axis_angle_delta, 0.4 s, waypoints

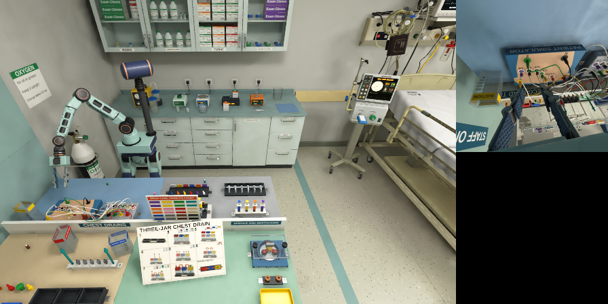R 549 -281 1035, 64 9 -76, -21 98 -7, 40. Base. Camera 1607 794 2056, -81 1 -59, 1 100 0

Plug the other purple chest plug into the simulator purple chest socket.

position: -4.0 6.3 5.7; rotation: 0.51 0.51 0.69 0.4
base: 0.0 0.0 0.0
